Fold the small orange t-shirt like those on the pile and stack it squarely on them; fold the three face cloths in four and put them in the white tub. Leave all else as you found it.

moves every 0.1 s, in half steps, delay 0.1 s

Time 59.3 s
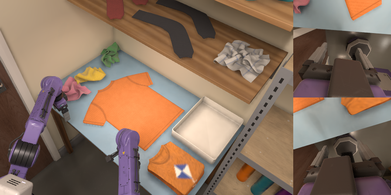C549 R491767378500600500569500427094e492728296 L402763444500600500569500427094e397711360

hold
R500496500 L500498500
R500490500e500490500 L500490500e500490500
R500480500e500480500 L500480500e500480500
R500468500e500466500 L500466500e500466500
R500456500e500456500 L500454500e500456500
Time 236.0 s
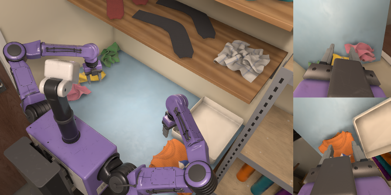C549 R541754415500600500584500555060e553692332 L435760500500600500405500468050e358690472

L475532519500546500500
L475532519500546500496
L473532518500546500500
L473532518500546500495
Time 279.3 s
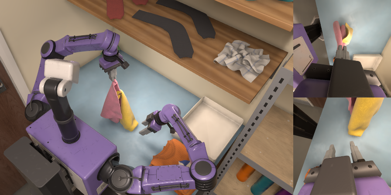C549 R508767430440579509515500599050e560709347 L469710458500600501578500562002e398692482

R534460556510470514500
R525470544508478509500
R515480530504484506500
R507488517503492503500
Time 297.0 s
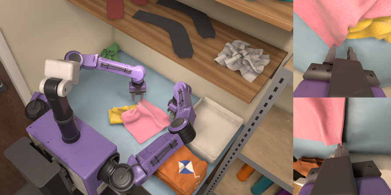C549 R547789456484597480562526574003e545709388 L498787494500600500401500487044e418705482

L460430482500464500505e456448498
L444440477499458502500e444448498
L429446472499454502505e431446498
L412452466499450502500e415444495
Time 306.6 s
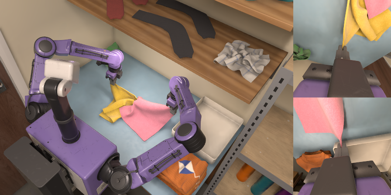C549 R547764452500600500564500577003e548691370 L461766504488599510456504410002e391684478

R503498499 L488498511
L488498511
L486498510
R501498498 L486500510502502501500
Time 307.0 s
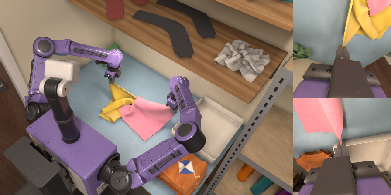C549 R547764452500600500564500577003e548691370 L459766505487599511456504410002e390684478

L487500508
R501498496 L489500509501502503500
L488498511
L488498511
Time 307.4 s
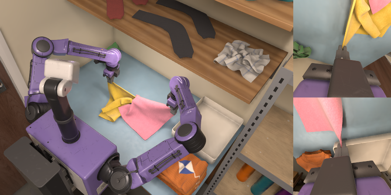C549 R547764451500600500564500577003e548691369 L457766507486598511455504411002e388684478

R503500499 L488498511
L486500510502502501500
R503498499 L486500510
L486500510501502503500
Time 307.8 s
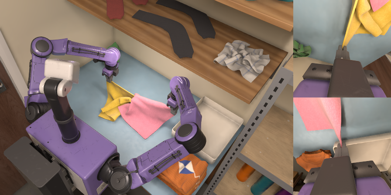C549 R547764451500600500564500577003e548691369 L455765508486598512455504411002e387684478

R503498499 L488498511
R503498499 L488498511
L488498511501502503500
R501498498 L488498511
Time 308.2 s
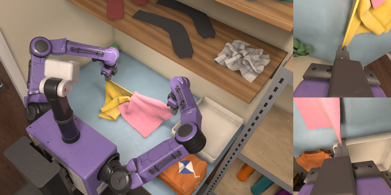C549 R548764451499600500564500577003e548691369 L453765510485598512454504411002e386685478

R501498498 L486498510
L486500510
R503498497 L486500510
L488500511501502503500
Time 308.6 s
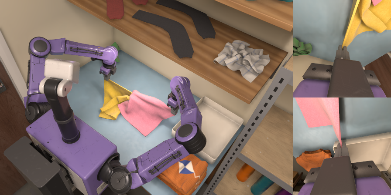C549 R548763451499600500564500577003e548691369 L451765512485598513454504412002e384685478

L487498513
L487498513e491506503
R503498497 L485500512e488508504
L485500512501502503500
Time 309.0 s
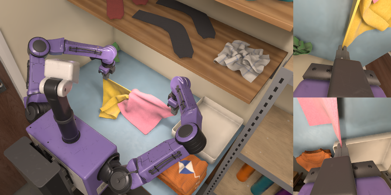C549 R548763451499600500564500577003e548691368 L450765513484598513453504412002e383685478

L484500511
R500500500 L503500497
L506500494502500501500
hold
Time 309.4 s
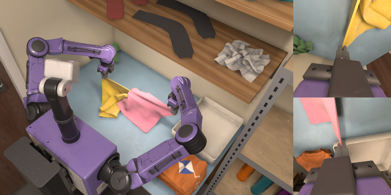C549 R548763451499600501564500577003e548690368 L449765514484598513452504412002e383686478

hold
hold
hold
hold
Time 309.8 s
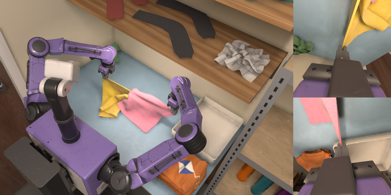C549 R548763451499600500564500577003e548690369 L449765514484598514453504412002e383685478

hold
hold
hold
hold
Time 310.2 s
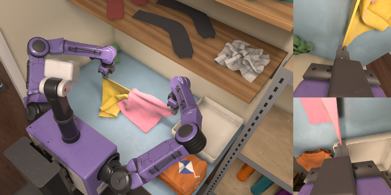C549 R548763451499600500564500577003e548690369 L449765513484598514453504412002e383685478

R505500497 L497500501
R508502496 L492500504
R513502494 L489500507
R514500490 L487500508
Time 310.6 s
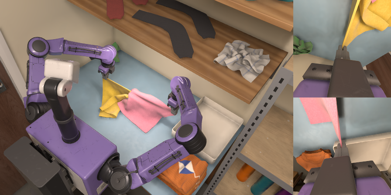C549 R548763451499600500564500577003e548691368 L449765514484598514453504412002e383686478

R516500489 L484500509501500503500
R516500489499500497500 L484500509
R518500489 L482500511
R518500489 L482500511
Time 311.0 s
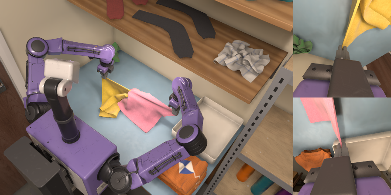C549 R550763450499600501564500577003e549691367 L447765515484598513453504412002e381686478

R521500488 L481500513
R522500486 L480500515
R524500485 L478500514
R524500485 L478502516
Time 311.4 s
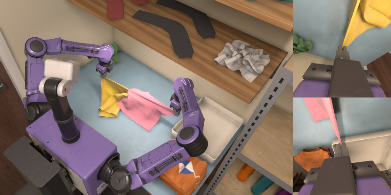C549 R551763449498600501564500577003e550691366 L446765516485598513453504412002e380686478

R527500484 L476502515
R499500502499500497500 L500500500501500503500
R497500503
L503502499
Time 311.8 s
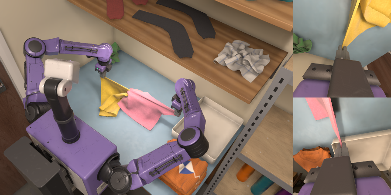C549 R551763449497600502564501577003e550691366 L446765516486598512452504412002e379686478

hold
hold
hold
hold
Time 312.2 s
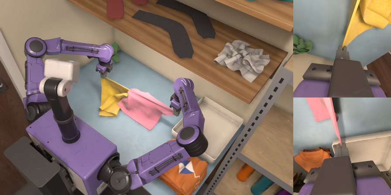C549 R550763449497600501564501577003e549691366 L446765515486598512452504412002e380686478

hold
L492502506503500505500
R511500493497502495500 L489502507504500506500
R515500492 L487502508
R518500489 L484502509
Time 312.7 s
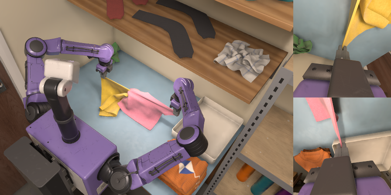C549 R551763449498600501564500577003e549691366 L446765515485598513452504412002e380686478

R519500487497500495500 L483500513
R521498488 L480500515
R523500487 L478500514
R524500485 L478502516
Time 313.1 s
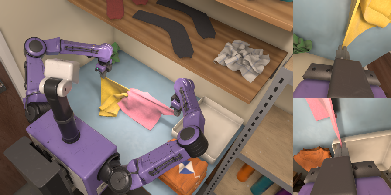C549 R551763448498600501564500577003e550691365 L445765516486598513452505412002e379686478

R527500484 L476502515
R527500484 L475502517
R528500484 L473502518
R529500482 L472504520
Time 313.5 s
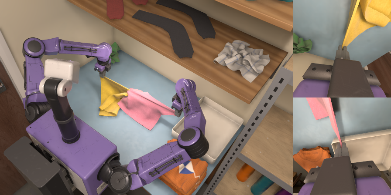C549 R552763448497600502563501577003e550691364 L444764517487598512452505412002e378686478

R532500481 L470504520
R534502480 L470504521
R537502479 L468504521
R537502479 L465504522
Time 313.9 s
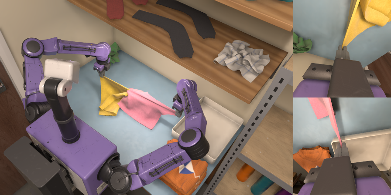C549 R553763447496600503563501577003e551691363 L443764517488599512452505412002e376687478

R539502477 L465506524
R497500501500500500500 L503500499500500500500
R495500503
hold
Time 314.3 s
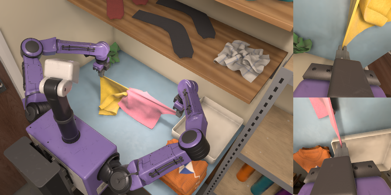C549 R552763447494600504563501578003e551691363 L444764517490599511452505412002e376687478

hold
hold
hold
hold
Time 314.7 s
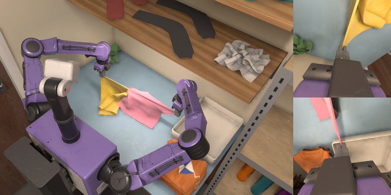C549 R552763448494600504563501578003e551691363 L445764516490599511452505412002e376687478

hold
hold
hold
R515500492 L487502508
R518500489 L484502509
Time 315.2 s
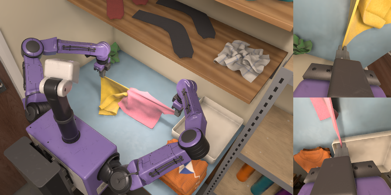C549 R552763448494600504563501578003e551691363 L445764516490599511452505412002e376687478

L482502511
R521500488 L481502513
R522500486 L478502514
R523500487 L478502514
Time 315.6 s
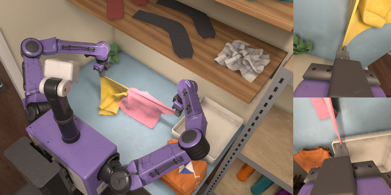C549 R552762447493600504563501578003e551691363 L444764517491599510452504413002e375687478

R524502485 L478502516
R526502485 L476502515
R527502484 L475502517
R529502482 L475504517
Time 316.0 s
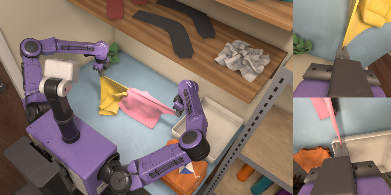C549 R553762447493600505563501578003e551692362 L443764517492599510452504412002e374687478

R529500482 L473504518
R532500481 L473504518
R532502481 L470504520
R534502480 L470504520
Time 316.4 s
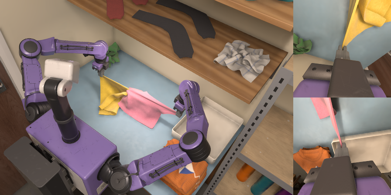C549 R554762446492600505563501578003e552692361 L443763517492599509452504413002e373688477

R534502480 L470504521
R537502479 L467504523
R537502479 L466504525
R539502477 L465504524
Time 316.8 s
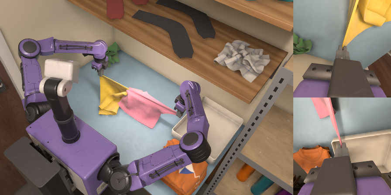C549 R554762446491599505563501578003e552692361 L442763518493599509452504413002e372688477

R539502477 L465506524
R537502477 L465506522
R537504479 L467506523
R500500500500500500500 L500500500500500500500
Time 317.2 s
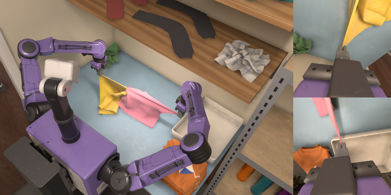C549 R556762445491599506563501578003e552692360 L441763519493599509452504413002e372688477

hold
hold
hold
hold
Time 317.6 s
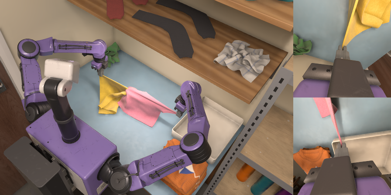C549 R553762446489599507562501578003e552692360 L443763517495600508452504413002e372688477

hold
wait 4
L489502507
R510500495496502492500 L495504503504502508500
R509502499494502492500 L503506497504504508500
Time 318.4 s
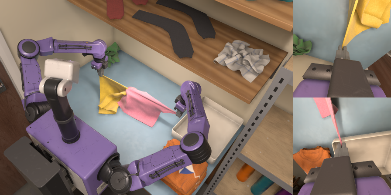C549 R553762446489599507562501578003e552692360 L443763517495600508452504413002e372688477

R504504506492502487500 L517510487504508512500
R498508512491502484500 L532514481506512515500
R493510515489502482500 L545518479505516516500
R490510516489504482500 L554522484503522516500
